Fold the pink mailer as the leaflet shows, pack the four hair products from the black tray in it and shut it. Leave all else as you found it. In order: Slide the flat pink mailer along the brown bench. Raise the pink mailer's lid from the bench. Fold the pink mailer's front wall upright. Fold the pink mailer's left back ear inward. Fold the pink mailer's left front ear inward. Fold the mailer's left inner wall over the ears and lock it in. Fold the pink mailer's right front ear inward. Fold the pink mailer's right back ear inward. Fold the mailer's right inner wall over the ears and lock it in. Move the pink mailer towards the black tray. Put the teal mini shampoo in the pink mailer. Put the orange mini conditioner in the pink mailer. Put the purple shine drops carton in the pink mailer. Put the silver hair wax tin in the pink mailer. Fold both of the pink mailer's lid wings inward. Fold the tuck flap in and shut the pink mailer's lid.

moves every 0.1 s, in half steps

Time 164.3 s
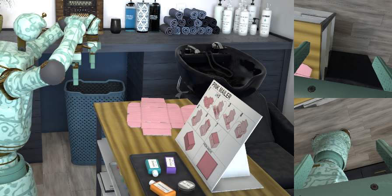C519 R422636692500600500517500402110e412609626 L430643789501600500483500598110e385601845

hold
B501504496
B504514486
R499498503 L499500503 B509527472
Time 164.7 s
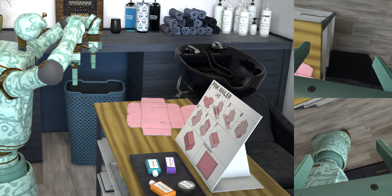C519 R422636693500600500514500401110e411609627 L432642789501600500486500599110e387601847

B514539460
B517548451
B519553445
B520555443
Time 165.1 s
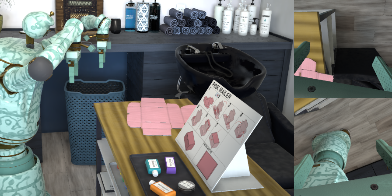C519 R419636700500600500499500400110e399609636 L444643794501600500501500600110e408601856

B520554445
B518549450
B515540458
B510529469
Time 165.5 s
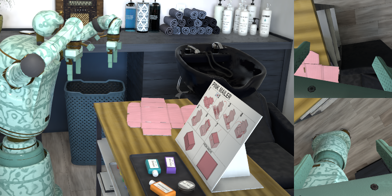C519 R419636707499600500486499401110e389609647 L456643797501600499514501599110e431601864

B505517483
R496500497
hold
hold
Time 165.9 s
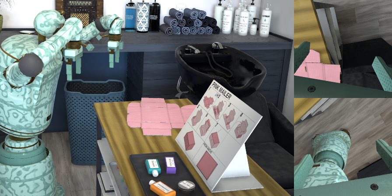C519 R418636708499600500483500401110e387609650 L458643797501600499517500599110e435601865

hold
hold
hold
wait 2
R496488502e492484502 L496488502e488476499
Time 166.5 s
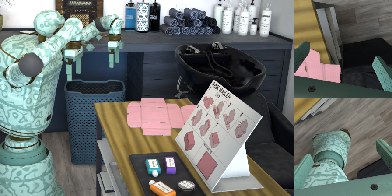C519 R418637708499600500483500401110e387609650 L458643797501600499517500599110e435601865

R494470501499500498500e481462503 L496470500e474448497
R494456501e478450504 L494456501499500498500e471436495
R497458499e480450505 L496456500e475440495
R502468499e485458505 L502468499e481450494
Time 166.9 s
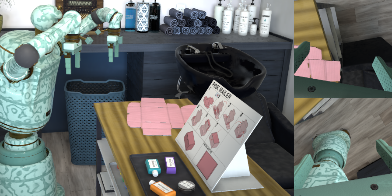C519 R418629708500600500483500401110e382599651 L457635797501600499517501599110e429588864

R504484500501500502500e493474504 L504486500e490470494
L503498501501500502500
hold
L500498500
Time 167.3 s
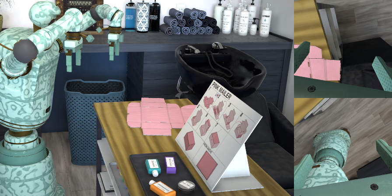C519 R418627708499600500483500401110e381596651 L458633797500600500517500598110e428584863

hold
R498498501500500500469
R504502503506508504500 L514506502497512486500
R510508506516518510470 L537520502491534464500
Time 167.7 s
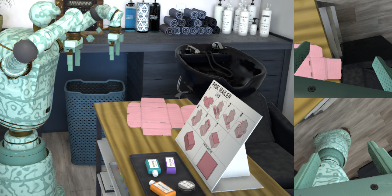C519 R419627708498600502480501402079e382597651 L459633797505600499521500598110e429585864

R516514510527532518500 L548528503488546453500
R523518511537544524500 L553528503488548448500
R529522510542554531500 L553528503489548445500
R537524511546560535500 L553528503489548445500
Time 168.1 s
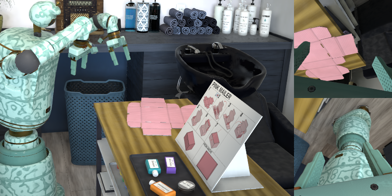C519 R424631711485594530449519416068e384607648 L471640797539591482553494584110e430600876

R539524512548562539500 L551528504490546445500
R542524513549564540500 L549528505491542442500
R544522512548564543500 L546526504492540439500
R545522514548564543500 L543524505494540438500
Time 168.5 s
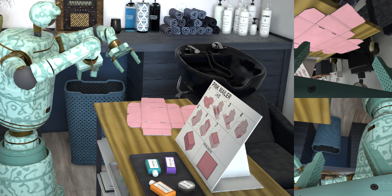C519 R433636713483570569411520459068e382622644 L482646798564566460571470564110e426619889

R546520513548564543500e467546483 L540524509497538439500
R546518508547562546500 L536522514498536438500e453554541
R549518509545560547500 L532520515502536437500e456544533
R551516513547560546500 L528518520506538437500
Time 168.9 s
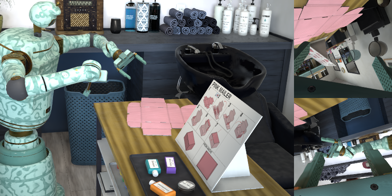C519 R444640716504538593401491508068e375631641 L491650800573533440564437544110e416631898

R553518512546560548500 L523520524511540441500
R554520505545560551500 L519520529516540443500
R555516506547558550500 L515518535521540443500
R555512511546558548500 L512516541524540446500
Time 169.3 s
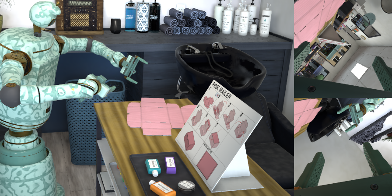C519 R457644717537512592424446537068e369638640 L495655807561511422539410518110e410639901

R556514510547558550500 L508516547524540446500
R555516506548556552500 L504514549523540444500
R554518505548554552500 L503510537515530459500
R554518505548554552500 L501504515
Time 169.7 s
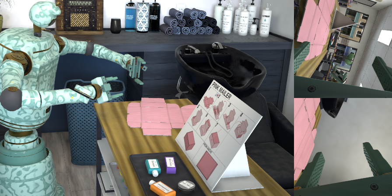C519 R470648718570504571471411534068e370642641 L497658817541505409504400496110e410644900

R554518505548554552500 L498498501501502497500
R554518505548554552500e555512522
R550522506547554555500e563514529
R544526507545554556500
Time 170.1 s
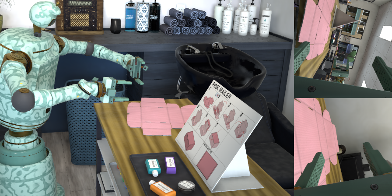C519 R482654718590517541519402499068e381644645 L497658817540505409502400495110e410645900

R541524506545554554500
R546522504545554554500
R546522504545556554500
R539524507543556555500e583482564
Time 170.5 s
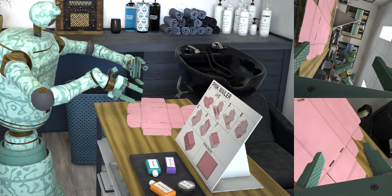C519 R493661718588546514547425453068e398645656 L497658817540505409503400495110e411644900

R534526510540558554500e579474568
R531528509540560554500e572472574
R529528508539560552500
R528530506537562553500
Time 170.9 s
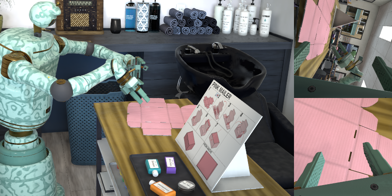C519 R499667720568574500542461418068e414640671 L497658817540505409503400495110e411645900

R522532509537564553500
R513532513537564551500
R505522511526546539500
R500508504511520517500
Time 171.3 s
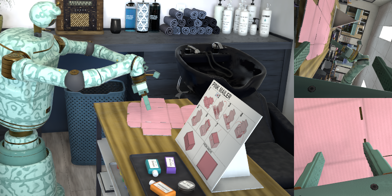C519 R504674722530595500505499400068e424634690 L497658817540505409503400495110e411645900

hold
hold
hold
hold
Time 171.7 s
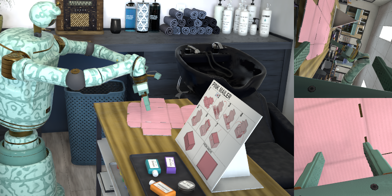C519 R504675722529596500503500400068e424634691 L497658817540505409503400495110e411645900

R514536502
R525570505502502499500
R521566505
R510540502
